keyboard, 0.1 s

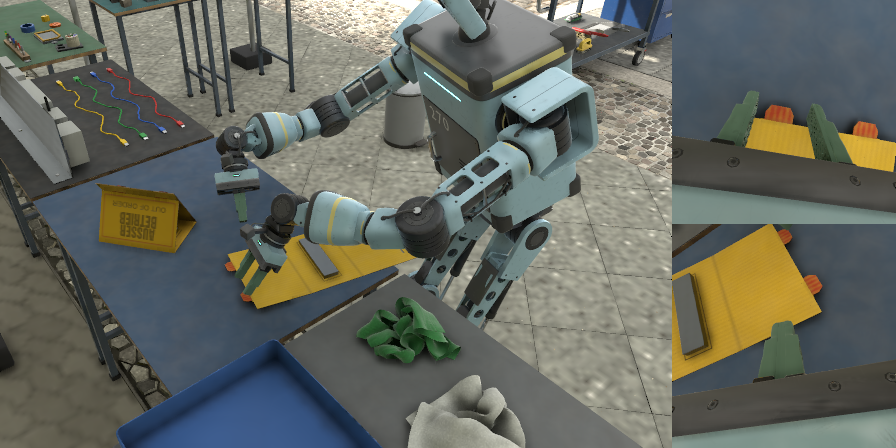R -243 908 1240, 18 64 -75, -97 1 -22, 0. L -213 933 1021, -54 80 -26, -43 0 90, 52. Base. Camera 1792, 0 60 80, 100 0 0

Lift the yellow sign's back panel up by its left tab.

-
